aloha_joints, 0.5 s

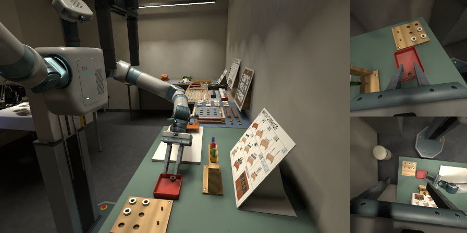R joints 135 58 -101 110 -58 108 -125, 463 -348 512, 0 0 -100, 0 100 0, 128. L joints 64 17 -86 96 79 -54 156, 526 -147 63, -8 -59 -80, -99 14 0, 36. Torso joints 760. Base. Camera 698 -831 528, -20 93 -30, 98 20 -3
[1.121, 0.292, -1.508, 1.675, 1.376, -0.944, 2.727, 0.28, 2.362, 1.013, -1.756, 1.914, -1.007, 1.886, -2.189, 1.00, 0.760, 0.000, 0.000, 0.000]

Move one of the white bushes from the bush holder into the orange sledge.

[0.987, 0.226, -1.417, 1.588, 1.566, -0.800, 2.432, 0.28, 2.361, 1.014, -1.757, 1.915, -1.008, 1.885, -2.189, 1.00, 0.761, 0.000, 0.000, 0.000]
